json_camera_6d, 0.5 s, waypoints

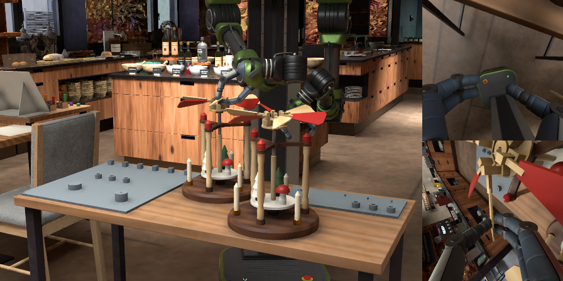R 30 -125 1678, -78 62 6, 63 77 13, 0, tips 0 -8 145, 12 7 146, -12 6 146. L 314 -1 2067, -8 99 7, -96 -9 28, 40, tips 0 29 129, 12 -28 131, -12 -28 130. Base. Camera 539, -1 -98 -21
{"right": {"position": [0.030, -0.125, 1.678], "rotation": [-0.033, -0.140, 0.990, 0.626, 0.769, 0.130], "gripper": 0.000, "thumb": [0.000, -0.008, 0.145], "index": [0.012, 0.007, 0.146], "middle": [-0.012, 0.006, 0.146]}, "left": {"position": [0.314, -0.001, 2.067], "rotation": [-0.281, 0.047, -0.959, -0.957, -0.095, 0.276], "gripper": 0.040, "thumb": [0.000, 0.029, 0.129], "index": [0.012, -0.028, 0.131], "middle": [-0.012, -0.028, 0.130]}, "base": [0.000, 0.000, 0.000]}

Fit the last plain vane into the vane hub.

{"right": {"position": [0.043, -0.118, 1.681], "rotation": [-0.163, -0.138, 0.977, 0.625, 0.752, 0.210], "gripper": 0.000, "thumb": [0.000, 0.008, 0.137], "index": [0.012, -0.006, 0.140], "middle": [-0.012, -0.010, 0.139]}, "left": {"position": [0.314, -0.001, 2.067], "rotation": [-0.281, 0.046, -0.959, -0.957, -0.094, 0.276], "gripper": 0.040, "thumb": [0.000, 0.029, 0.129], "index": [0.012, -0.028, 0.131], "middle": [-0.012, -0.028, 0.130]}, "base": [0.000, 0.000, 0.000]}
